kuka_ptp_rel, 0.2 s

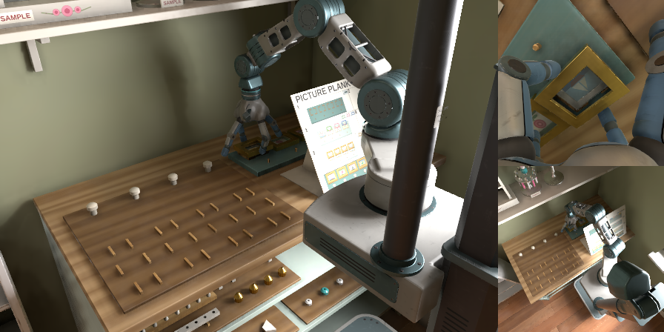R joints 41 -51 44 87 1 49 10, 625 -34 49, 0 -1 -100, 100 0 0, 78, tips 0 -48 157, 109 0 149, 0 49 157, -109 0 149. Torso joints 546. Base. Camera -375 694 645, 72 -51 -48, -59 -80 -4

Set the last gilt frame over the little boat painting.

PTP_REL {A1 0.00, A2 0.04, A3 0.55, A4 0.11, A5 -0.02, A6 -0.66, A7 -0.02}
GRIP(63.5)
